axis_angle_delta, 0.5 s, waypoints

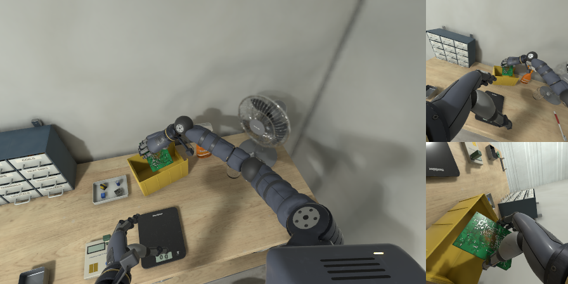R 710 -386 177, 45 -24 -86, 46 89 0, 96, tips 16 -10 124, 21 101 126, 4 102 126, -13 102 121, -28 98 106. L 426 -40 386, -19 -72 -67, -97 25 0, 96, tips 15 12 123, 21 -106 124, 3 -106 126, -12 -107 121, -28 -103 103. Camera 193 93 1006, 29 -59 -75, -87 -48 4

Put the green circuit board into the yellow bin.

right position: 0.0 0.1 -7.6; gripper: 8.2; thumb: 0.0 0.6 0.2; index: 0.0 -0.1 0.1; middle: 0.0 -0.2 0.0; ring: 0.0 -0.2 0.0
left position: 0.0 0.0 0.0; thumb: 0.0 0.0 0.0; index: 0.0 0.0 0.0; middle: 0.0 0.0 0.0; ring: 0.0 0.0 0.0; little: 0.0 -0.1 -0.1
